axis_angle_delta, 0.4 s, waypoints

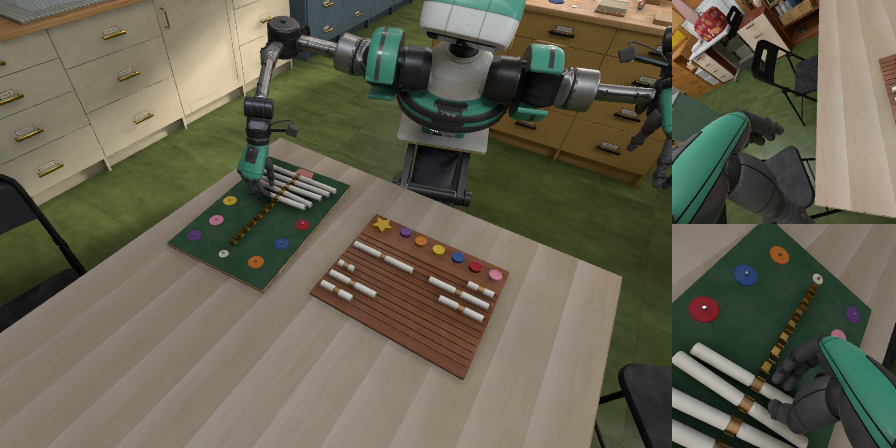R 432 -445 56, -32 12 -94, 92 -21 -34, 17, tips 15 31 124, 24 63 126, 6 63 126, -10 41 64, -22 39 58. L 454 366 318, 0 0 -100, -98 -18 0, 96, tips 15 12 123, 21 -106 124, 4 -106 125, -13 -107 122, -28 -104 102. Base. Camera 1214 -52 760, -69 -17 -70, -26 97 2

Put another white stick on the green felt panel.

right position: 4.8 12.9 3.7; rotation: -0.32 -0.93 -0.16 9.7; gripper: 1.7; thumb: 0.0 0.0 0.0; index: 0.0 0.0 0.0; middle: 0.0 0.0 0.0; ring: 0.0 0.0 0.3; little: 0.0 0.0 0.1
left position: 0.0 0.0 0.0
